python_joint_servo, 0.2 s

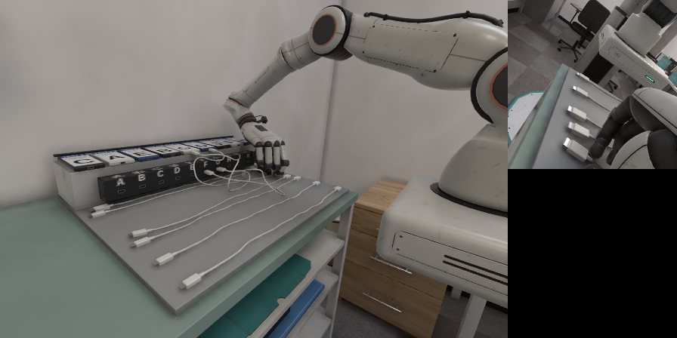R joints 9 64 56 -51 137 129, 580 -100 10, -19 4 -98, -97 18 19, 0, tips 24 52 152, 25 85 157, 9 62 105, -14 57 93, -30 56 85. Torso joints 508. Base. Camera 123 546 254, 62 -74 -27, -76 -65 5
arm.servo_j([0.159, 1.123, 0.981, -0.884, 2.391, 2.256])
arm.gripper.move(0.000)
arm.move_thumb(0.024, 0.052, 0.152)
arm.move_index(0.025, 0.085, 0.157)
arm.move_middle(0.009, 0.062, 0.105)
arm.move_ring(-0.014, 0.057, 0.093)
arm.move_little(-0.030, 0.056, 0.085)
torso.move(0.508)
base.move(0.000, 0.000, 0.000)

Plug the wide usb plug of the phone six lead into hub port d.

arm.servo_j([0.158, 1.147, 0.967, -0.897, 2.408, 2.242])
arm.gripper.move(0.002)
arm.move_thumb(0.024, 0.051, 0.155)
arm.move_index(0.025, 0.083, 0.157)
arm.move_little(-0.030, 0.055, 0.085)
torso.move(0.507)
